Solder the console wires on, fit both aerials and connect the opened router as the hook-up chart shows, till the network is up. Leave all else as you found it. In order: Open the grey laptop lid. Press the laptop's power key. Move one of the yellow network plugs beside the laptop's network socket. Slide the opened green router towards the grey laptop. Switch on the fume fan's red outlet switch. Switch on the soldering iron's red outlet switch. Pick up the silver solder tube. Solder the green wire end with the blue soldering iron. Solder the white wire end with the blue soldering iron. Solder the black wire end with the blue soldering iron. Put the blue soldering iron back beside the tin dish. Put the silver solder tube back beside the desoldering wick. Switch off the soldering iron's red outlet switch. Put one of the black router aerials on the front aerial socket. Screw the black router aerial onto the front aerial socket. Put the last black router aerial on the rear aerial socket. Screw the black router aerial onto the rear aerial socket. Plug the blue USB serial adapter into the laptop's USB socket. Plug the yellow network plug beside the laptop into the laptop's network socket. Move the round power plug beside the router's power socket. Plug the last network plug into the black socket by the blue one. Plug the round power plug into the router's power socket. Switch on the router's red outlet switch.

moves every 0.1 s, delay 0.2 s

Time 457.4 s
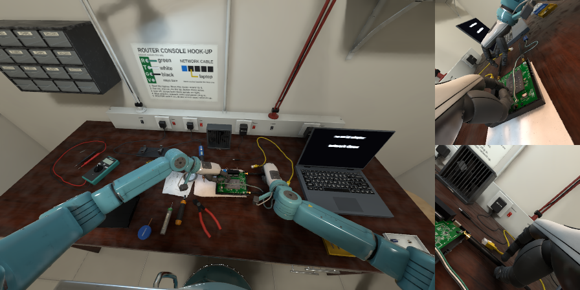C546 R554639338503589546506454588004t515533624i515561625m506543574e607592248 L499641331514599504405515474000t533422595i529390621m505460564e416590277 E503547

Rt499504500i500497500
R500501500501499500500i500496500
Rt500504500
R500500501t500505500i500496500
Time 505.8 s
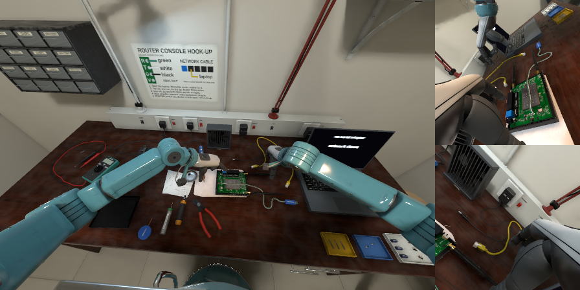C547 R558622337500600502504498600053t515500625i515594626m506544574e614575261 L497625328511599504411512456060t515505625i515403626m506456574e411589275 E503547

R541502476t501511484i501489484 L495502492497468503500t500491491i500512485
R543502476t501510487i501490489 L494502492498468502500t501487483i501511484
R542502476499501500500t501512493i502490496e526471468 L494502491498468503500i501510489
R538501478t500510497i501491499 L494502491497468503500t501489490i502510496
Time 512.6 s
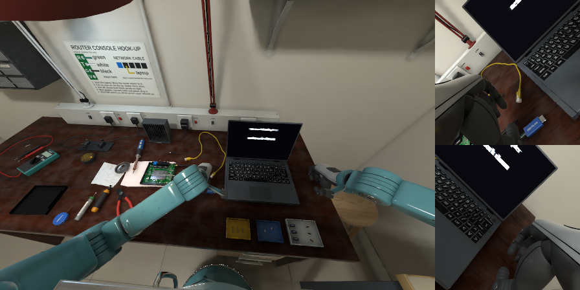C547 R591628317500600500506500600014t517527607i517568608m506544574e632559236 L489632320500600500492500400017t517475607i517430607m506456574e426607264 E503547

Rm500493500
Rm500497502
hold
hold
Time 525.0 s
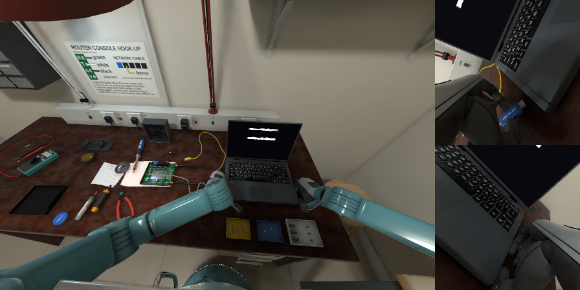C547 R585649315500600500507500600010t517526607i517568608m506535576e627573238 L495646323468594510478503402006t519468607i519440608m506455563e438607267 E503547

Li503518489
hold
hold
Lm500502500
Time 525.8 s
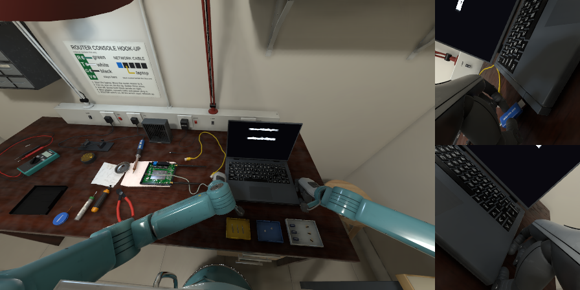C547 R585649315500600500507500600010t517526607i517568608m506535576e627573238 L496646322468594511479504402004t519468607i519440608m506458563e438607266 E503547

hold
hold
hold
hold
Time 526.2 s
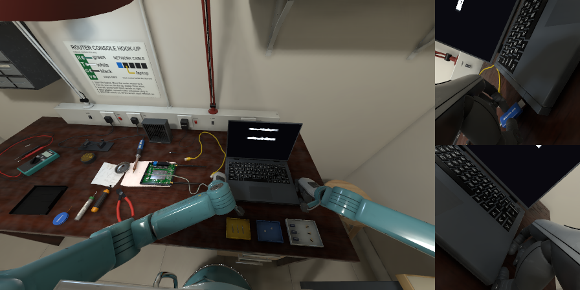C547 R585649315500600500507500600010t517526607i517568608m506535576e627573238 L496646322468594511479504402004t519468607i519440608m506459564e438607266 E503547

hold
hold
hold
hold
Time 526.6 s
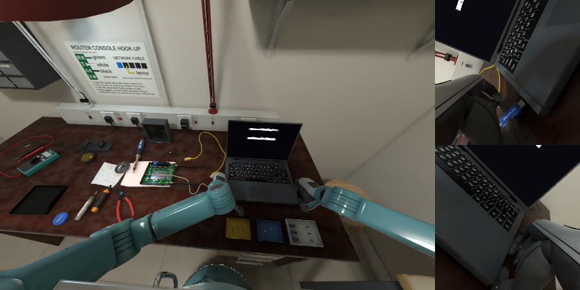C547 R585649315500600500507500600010t517526607i517568608m506535576e627573238 L496646322468594511479504402004t519468607i519440608m505459564e438607266 E503547

hold
hold
hold
hold
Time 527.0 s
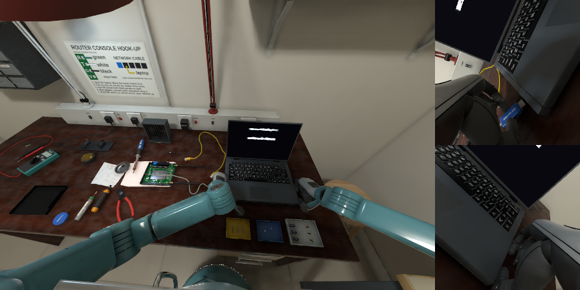C547 R585649315500600500507500600010t517526607i517568608m506535576e627573238 L496646322468594511479504402004t519468607i519440608m506459564e438607266 E503547

hold
hold
hold
hold
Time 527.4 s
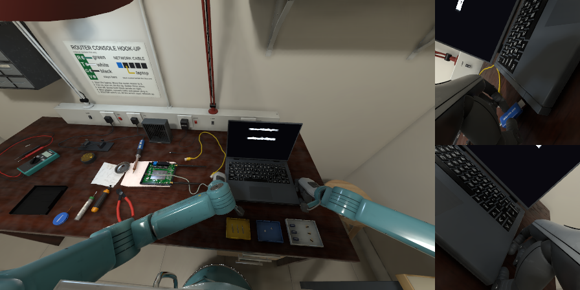C547 R585649315500600500507500600010t517526607i517568608m506535576e627573238 L496646322468594511479504402004t519468607i519440608m505459564e438607266 E503547

hold
hold
hold
hold
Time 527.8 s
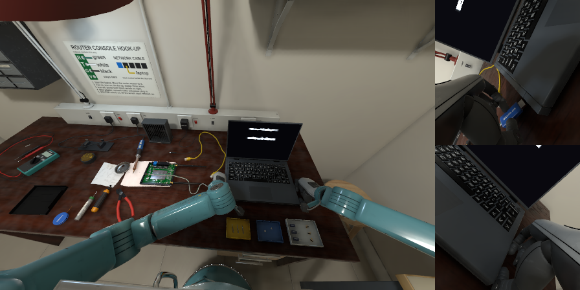C547 R585649315500600500507500600010t517526607i517568608m506535576e627573238 L496646322468594511479504402004t519468607i519440608m506459564e438607266 E503547

L502500500497503500500
L504499499495505501500
L505499500496504501500
L505500500
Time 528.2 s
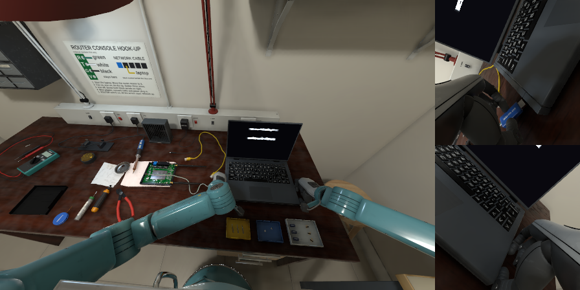C547 R585649315500600500507500600010t517526607i517568608m506535576e627573238 L496646322468594509476501403004t519468607i519440608m506459564e438607267 E503547

L504500500
L503500500
L502499501
L501498502
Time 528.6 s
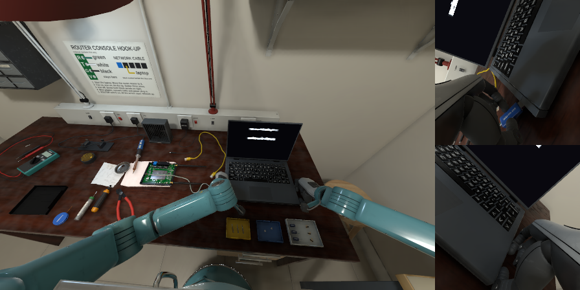C547 R585649315500600500507500600010t517526607i517568608m506535576e627573238 L498646322467594508474499403004t519468607i519440608m506459564e440607268 E503547

L501498503
L501498503500500499500
L500500502499498494500
L499502500498495488500
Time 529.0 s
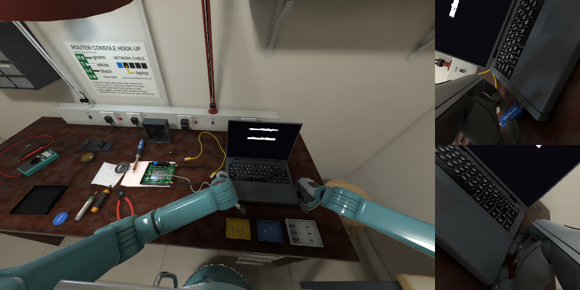C547 R585649315500600500507500600010t517526607i517568608m506535576e627573238 L499646323467594508474499403004t518468607i519440608m506459564e440606268 E503547

L499504498498494486500
L500504498498494486500e488504492
L500504498498495487500
L500504498499495488500
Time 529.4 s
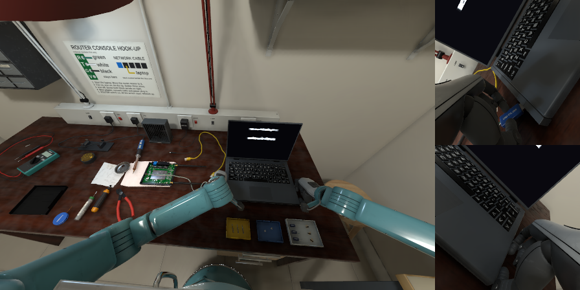C547 R585649315500600500507500600010t517526607i517568608m506535576e627573238 L499647323482598504480500402004t518468607i518440609m506459564e436608265 E503547

L500504497499496490500
L501503497499496492500
L502502496500495495500
L502501496500493498500
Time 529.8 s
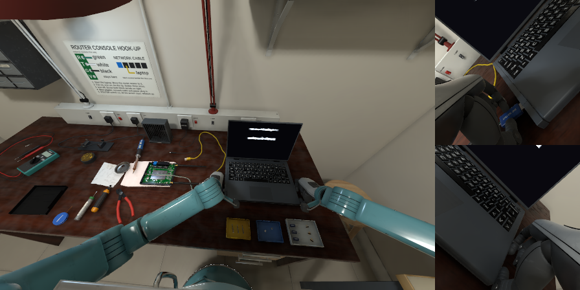C547 R585649315500600500507500600010t517526607i517568608m506535576e627573238 L499649322498600501487501401004t518468607i518440609m505459564e433609261 E503547

L503501497500495499500
L504501498
L504501500500502500500
L504500502500504500500
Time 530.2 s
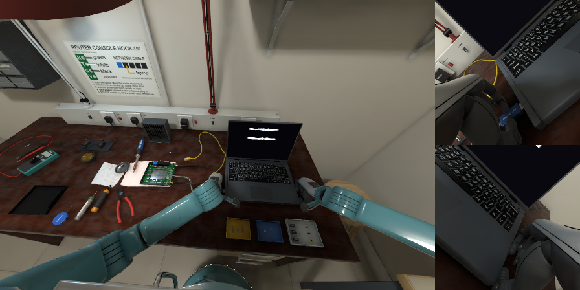C547 R585649315500600500507500600009t516527607i517568608m506535576e627573238 L500649321502600501495501400004t518468607i518440609m505459564e434610259 E503547

L504499502
L505498501500501499500
R499500499 L505498498500497499500
L505498496500493499500
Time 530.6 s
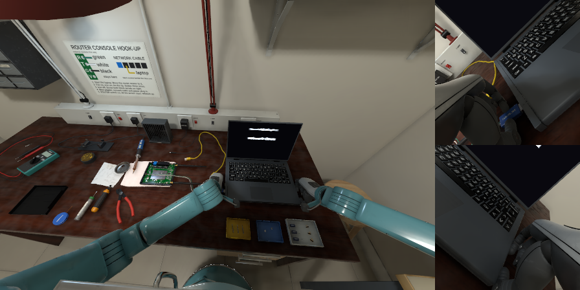C547 R585649315500600500507500600009t516527607i517568608m506535576e627573238 L501649321502600501492501400004t516468607i518440609m506459564e434610260 E503547

L505499495500491499500
L505500496500491500500
L506500497500495500500
L506500499
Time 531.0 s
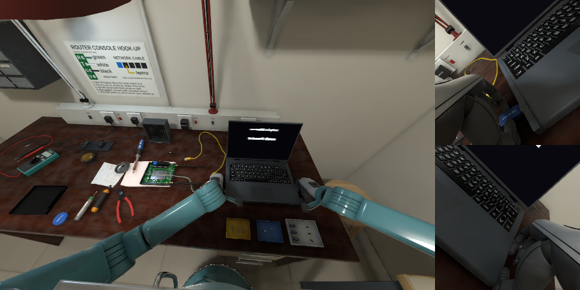C547 R585649315500600500507500600009t516527607i517568608m506535576e627573238 L501649320504600501502501400003t516468607i518440609m506459564e437611258 E503547

L507500501500503499500
L507500502500505499500
L507499502500505500500
hold
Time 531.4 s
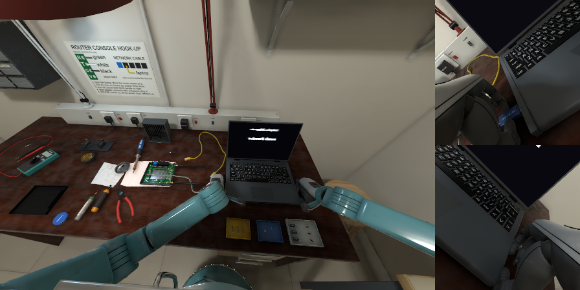C547 R586649315500600500507500600009t515527607i517568608m506535576e627573238 L502649320504600501503501400003t515468607i518440609m506459564e437611258 E503547

L507498499500499500500
L507498498501496499500
L507499498
L506500498500499500500
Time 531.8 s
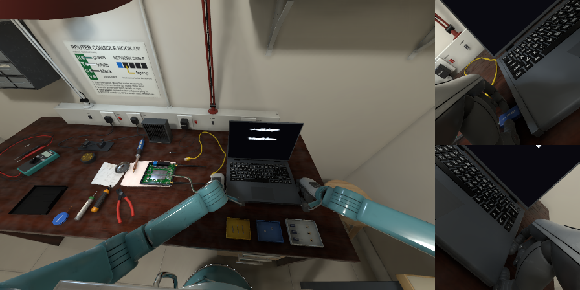C547 R586649315500600500507500600009t515527607i517568608m506535576e627572238 L503649321504600501502501400003t515468607i518440609m506459564e438611258 E503547

hold
hold
hold
hold
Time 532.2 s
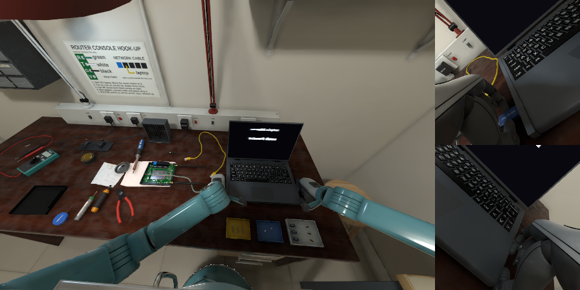C547 R586649315500600500507500600009t515527607i517568608m506535576e627572238 L503649320504600501504501400003t515468607i518440609m506459564e439611258 E503547

hold
hold
hold
hold
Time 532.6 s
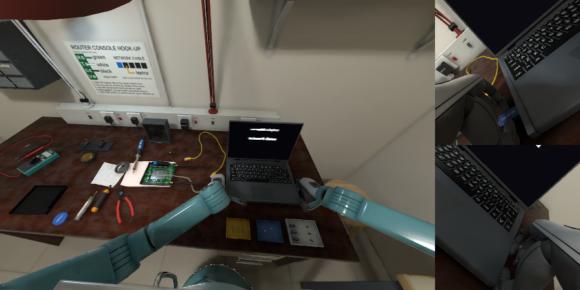C547 R586649315500600500507500600009t515527607i517568608m506535576e627572238 L503649320504600501504501400003t515468607i518440609m506459564e439611258 E503547

hold
hold
hold
hold
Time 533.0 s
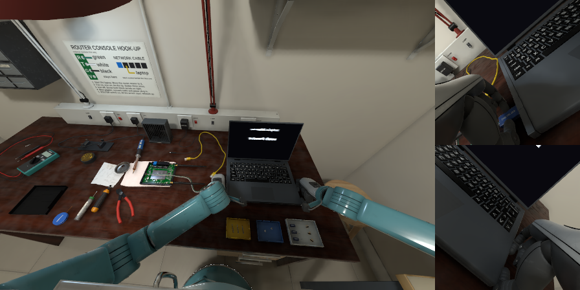C547 R586649315500600500507500600009t515527607i517568608m506535576e627572238 L503649320504600501504501400003t515468607i518440609m506459564e439611258 E503547

hold
hold
hold
hold
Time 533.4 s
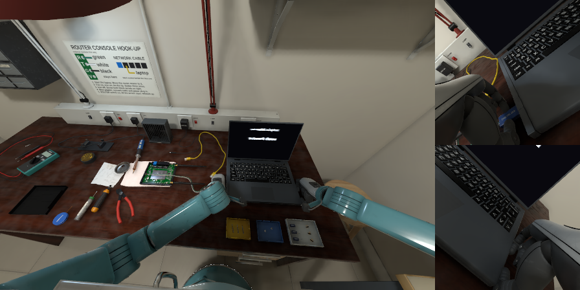C547 R586649315500600500507500600009t515527607i517568608m506535576e627572238 L503649320504600501504501400003t515468607i518440609m505459564e439611258 E503547

hold
hold
hold
L505499499500497500500
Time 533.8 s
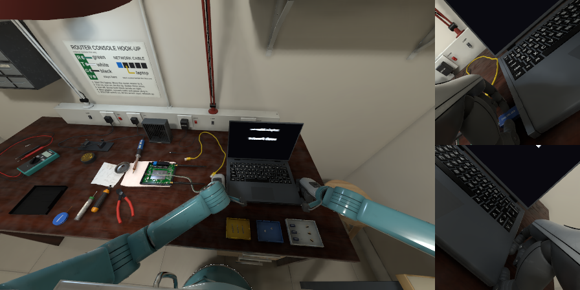C547 R586649315500600500507500600009t515527607i517568608m506535576e627572238 L503649320504600501504501400003t515468607i518440609m505459564e439611258 E503547

L505499498500495500500
L506499499
L506499500500502500500
L506499501500506500500
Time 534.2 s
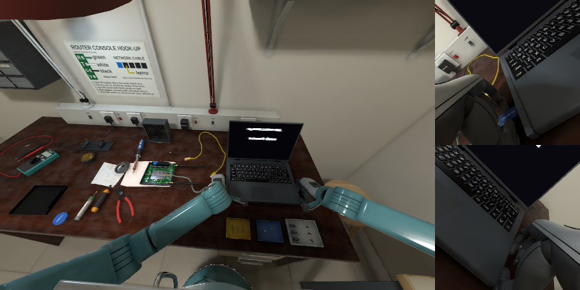C547 R586649315500600500507500600009t515527607i517568608m506535576e627572238 L503649320504600502509501400003t515468607i518440609m506459564e440611257 E503547

L506499501500507500500
L507499500500502500500
L507500499500497500500e506499502
L507500498500494499500
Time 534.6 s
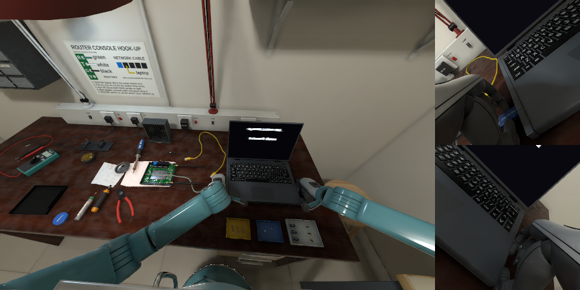C547 R586649315500600500508500600009t515527607i517568608m506535576e627572238 L504649320504600501503501400003t515468607i518440609m506459564e439611258 E503547

L508500498500495499500
L508500498500500500500
L507500499500505500500
L507500500500507500500
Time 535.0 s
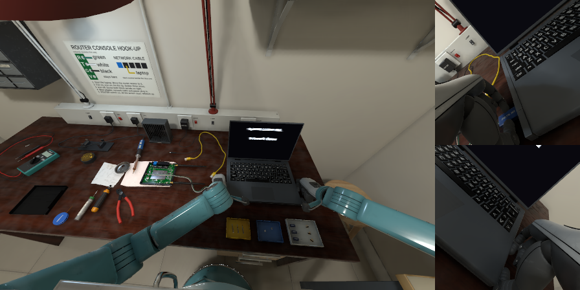C547 R586649315501600500508500600009t515527607i517568608m506535576e627572238 L504649320505600502510501401003t514468607i518439609m506459564e441611258 E503547

L507500500500507500500
L507500499500502500500
L506499499500497500500
hold
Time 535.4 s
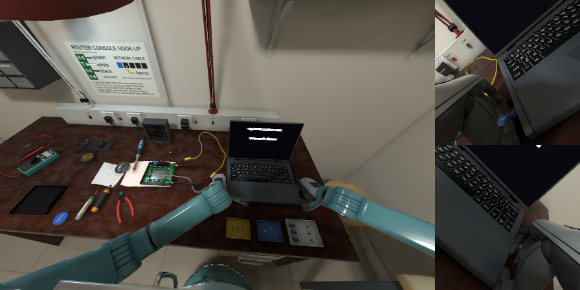C547 R586649315501600500508500600009t515527607i517568608m506535576e627572238 L504649320504600501503501400003t514468607i518440609m506459564e440611259 E503547

hold
hold
hold
hold
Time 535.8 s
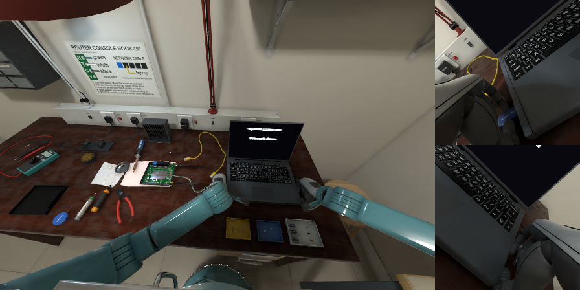C547 R586649315501600500508500600009t515527607i517568608m506535576e627572238 L504649320504600502507501400003t514468607i518440609m505459564e440611258 E503547

hold
hold
hold
hold
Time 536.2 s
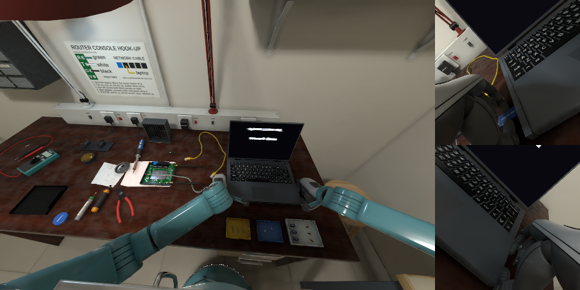C547 R586649315501600500508500600009t515527607i517568608m506535576e627572238 L504649320504600502507501400003t514468607i518440609m506459564e440611258 E503547

hold
hold
hold
L506499499500500499500
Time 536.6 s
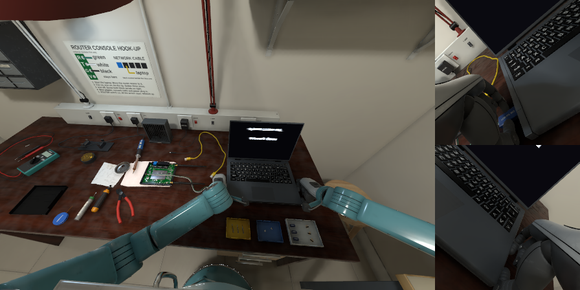C547 R586649315501600500508500600009t515527607i517568608m506535576e627572238 L504649320504600502507501400003t514468607i518440609m506459564e440611258 E503547

L506499498500497499500
L507499498500495500500
L507499499500499500500
L507499500500504500500
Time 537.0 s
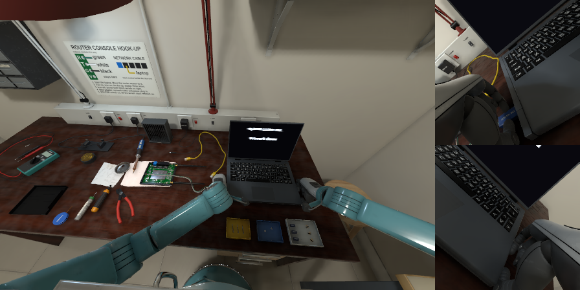C547 R586649315501600500508500600009t515527607i517568608m506535576e627572238 L504649320505600502510501401003t514468607i518440609m505459564e442611258 E503547

L507499500500507500500
L508499500500506500500
L508499500500502499500
L508500499500497499500
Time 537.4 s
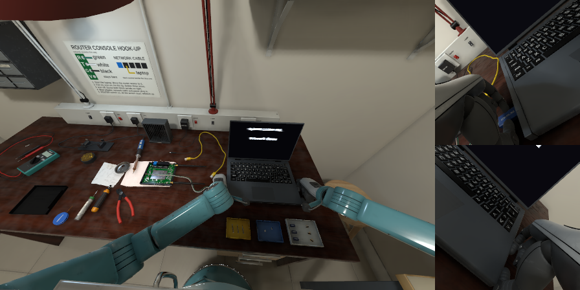C547 R586649315501600500508500600009t515527607i517568608m506535576e627572238 L504649320504600501506501400003t514468607i518440609m506459564e440611258 E503547

L508500498500495500500
L508500498500495500500
L508500498500499499500
L508500499500504500500
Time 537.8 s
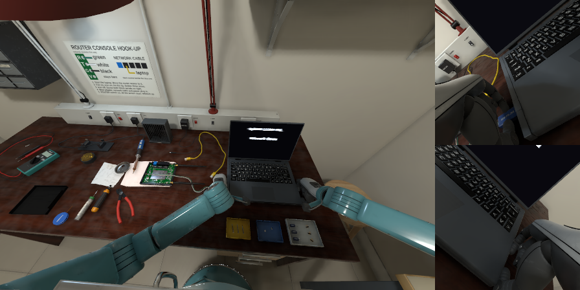C547 R586649315501600500508500600009t515527607i517569608m506535576e627572238 L505649320504600502511501401003t513467606i518439609m505459564e443611258 E503547

L508500499500507500500
L508500500500507500500
L508500499500503499500
L508499499500498499500
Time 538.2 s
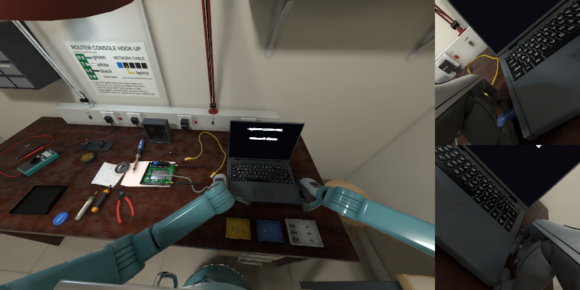C547 R586649315501600500508500600009t515527607i517569608m506535576e627572238 L505650321504600502506502400003t513467606i518439609m505459564e441611258 E503547

hold
hold
hold
hold
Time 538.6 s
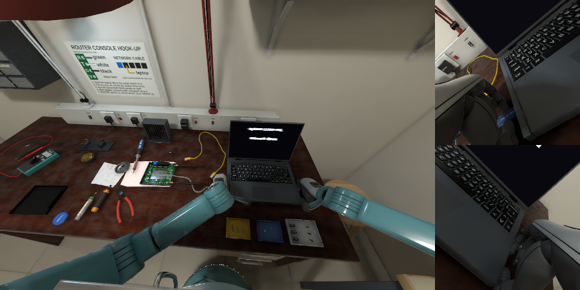C547 R586649315501600500508500600009t515527607i517569608m506535576e627572238 L505649321504600502508501400003t513467606i518440609m505459564e442611258 E503547

hold
hold
hold
hold
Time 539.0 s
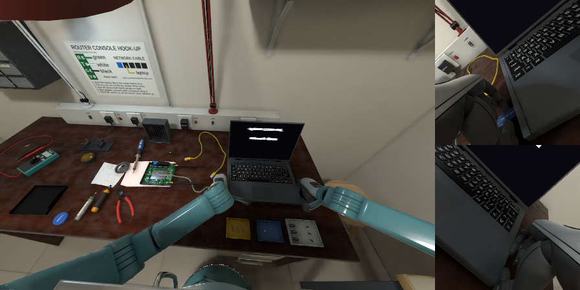C547 R586649315501600500508500600009t515527607i517569608m506535576e627572238 L505650321504600502508501400003t513467606i518440609m506459564e442611258 E503547

hold
hold
hold
hold
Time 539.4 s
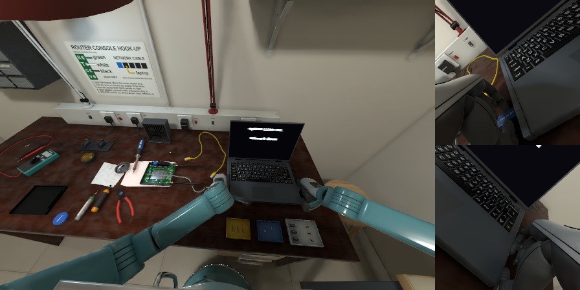C547 R586649315501600500508500600009t515527607i517569608m506535576e627572238 L505650321504600502508501400003t513467606i518440609m506459564e442611258 E503547

hold
hold
hold
hold
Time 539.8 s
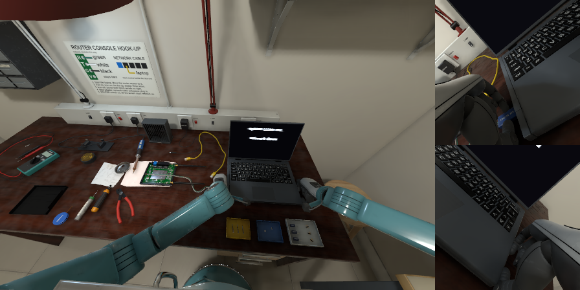C547 R586649315501600500508500600009t515527607i517569608m506535576e627572238 L505650321504600502508501400003t513467606i518440609m505459564e442611258 E503547

hold
hold
hold
hold
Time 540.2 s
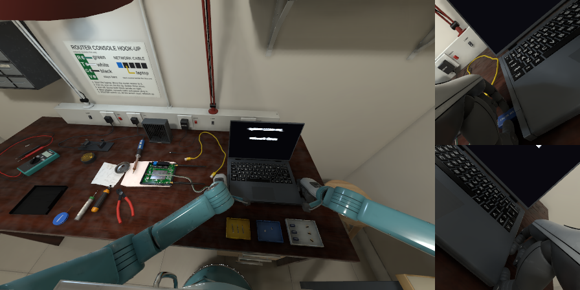C547 R586649315501600500508500600009t515527607i517569608m506535576e627572238 L505650321504600502508501400003t513467606i518440609m505459564e442611258 E503547

hold
hold
hold
hold
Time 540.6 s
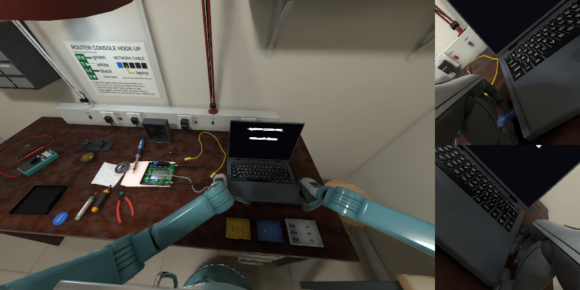C547 R586649315501600500508500600009t515527607i517569608m506535576e627572238 L505650321504600502508501400003t513467606i518440609m506459564e442611258 E503547

hold
hold
hold
hold
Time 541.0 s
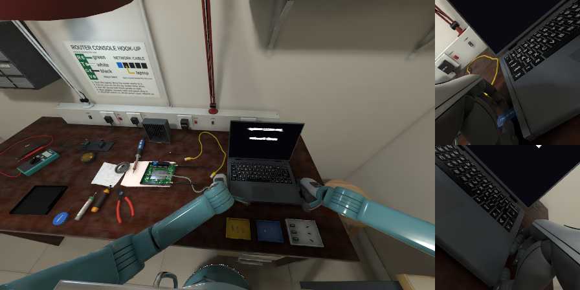C547 R586649315501600500508500600009t515527607i517569608m506535576e627572238 L505650321504600502508501400003t513467606i518440609m506459564e442611258 E503547

hold
hold
hold
hold
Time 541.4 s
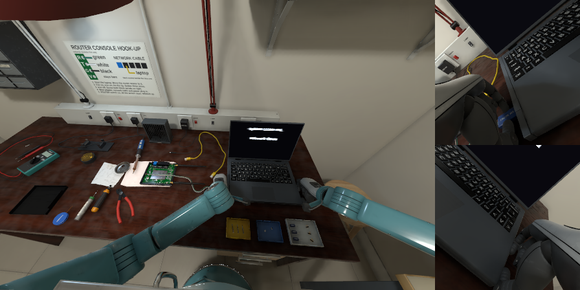C547 R586649315501600500508500600009t515527607i517569608m506535576e627572238 L505650321504600502508501400003t513467606i518440609m505459564e442611258 E503547

hold
L504499499
L501499499
L498500499
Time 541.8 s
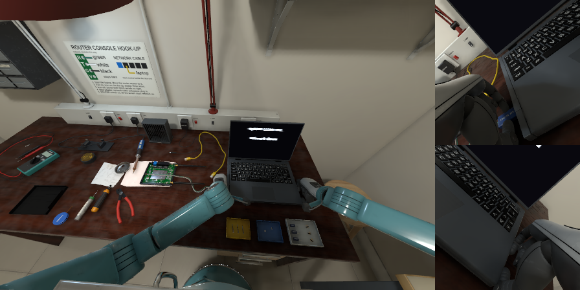C547 R586649315501600500508500600009t515527607i517569608m506535576e627572238 L505649321505600502508501400003t513467606i518440609m505459564e441611258 E503547

L496500500e496499503
L494500500499500501500
L494500500
R497500500500500500500 L495500500
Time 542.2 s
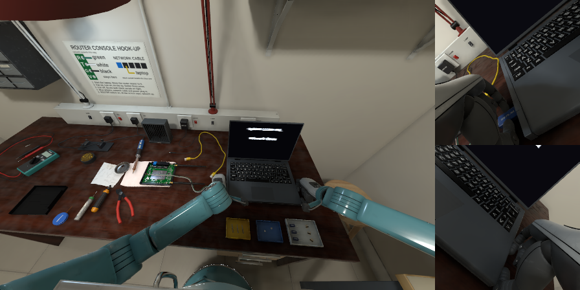C547 R585649315500600500507500600009t515527607i517568608m506535576e627573238 L503649320505600502507501400003t514468606i519440609m505459564e439611258 E503547

hold
hold
hold
hold
